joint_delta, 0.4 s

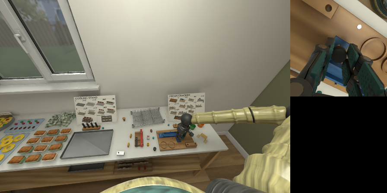R joints 117 79 28 124 73 58 -135, 489 -456 84, 0 0 -100, -5 100 0, 25. Torso joints 824. Base. Camera 134 -27 867, 77 -24 -60, -30 -95 0

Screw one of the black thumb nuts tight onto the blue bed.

R487491496494492483508494 B500500500
